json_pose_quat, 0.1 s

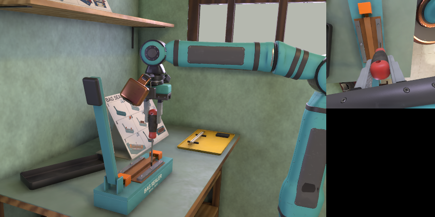R 467 235 1052, 0 0 -100, -92 -39 0, 31. Camera -184 1004 1305, 61 -77 -21, -78 -63 3
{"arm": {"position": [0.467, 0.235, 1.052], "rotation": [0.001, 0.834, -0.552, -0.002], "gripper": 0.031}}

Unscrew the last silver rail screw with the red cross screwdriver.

{"arm": {"position": [0.466, 0.235, 1.053], "rotation": [-0.002, 0.639, -0.769, 0.002], "gripper": 0.022}}
